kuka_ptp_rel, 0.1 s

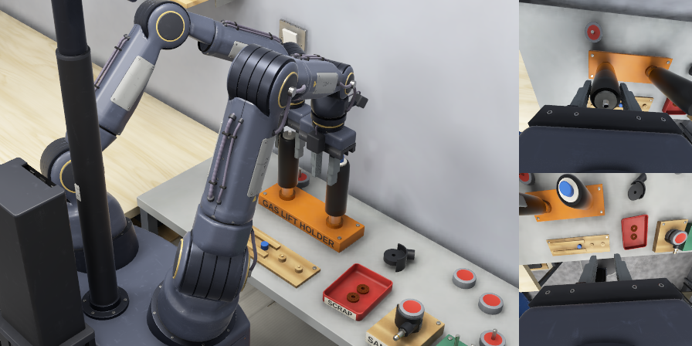R joints -43 27 -32 97 -6 64 16, 445 -130 253, 0 0 -100, -1 -100 0, 31. L joints -20 50 -4 72 -18 65 25, 561 71 172, 0 0 -100, -1 -100 0, 52. Torso joints 541. Base. Camera -648 -991 1240, 59 56 -58, 70 -72 1

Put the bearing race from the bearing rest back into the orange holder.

L: GRIP(65.7)
